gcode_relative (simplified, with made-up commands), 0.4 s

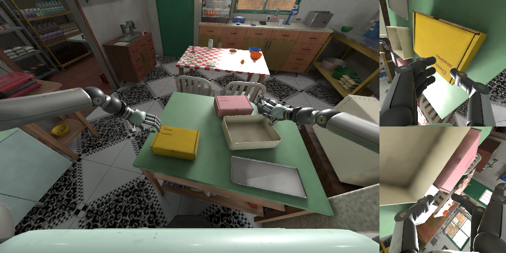R 713 -452 138, 77 29 -57, 28 65 70, 34, tips 0 -27 145, 23 101 131, 0 25 146, -23 103 129. L 578 186 135, 5 -66 -75, -4 75 -66, 28, tips 0 24 145, 23 -22 147, 0 -22 146, -23 -22 146. Base. Head 0 49. Camera 133 -1 662, 66 0 -75, 0 -100 0

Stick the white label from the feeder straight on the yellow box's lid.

T1 G91 G1 X15.6 Y-43.2 Z-8.4 A8.2 B0.0 C-14.8 S34.4
T1 M100 (index) 0.0 0.3 -0.8
T2 G91 G1 X0.0 Y-0.3 Z0.1
